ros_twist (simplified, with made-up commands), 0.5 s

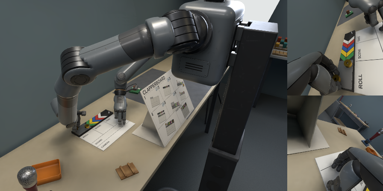R 427 -14 20, 0 0 -100, -50 87 0, 34, tips 17 21 124, 26 71 125, 6 72 124, -13 40 66. L 576 189 38, 0 0 -100, -55 83 0, 16, tips 17 -30 124, 25 -62 124, 6 -62 124, -14 -43 56. Base. Camera -115 779 711, 41 -77 -49, -87 -49 4

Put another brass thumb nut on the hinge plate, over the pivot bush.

right_twist: {linear: {x: 0.000, y: 0.000, z: 0.000}, angular: {x: 0.00, y: 0.00, z: 0.00}}
right_gripper: {position: 0.036}
right_thumb: {thumb_x: 0.000, thumb_y: 0.000, thumb_z: 0.000}
right_index: {index_x: 0.000, index_y: 0.000, index_z: 0.000}
right_middle: {middle_x: 0.000, middle_y: 0.000, middle_z: 0.000}
right_ring: {ring_x: 0.000, ring_y: 0.000, ring_z: 0.000}
left_twist: {linear: {x: 0.001, y: 0.005, z: 0.002}, angular: {x: -0.01, y: 0.00, z: -1.02}}
left_gripper: {position: 0.001}
left_thumb: {thumb_x: 0.000, thumb_y: 0.000, thumb_z: 0.000}
left_index: {index_x: 0.000, index_y: 0.000, index_z: 0.000}
left_middle: {middle_x: 0.000, middle_y: 0.000, middle_z: 0.000}
left_ring: {ring_x: 0.000, ring_y: 0.000, ring_z: 0.000}
cmd_vel: {linear: {x: 0.000, y: 0.000}, angular: {z: 0.000}}
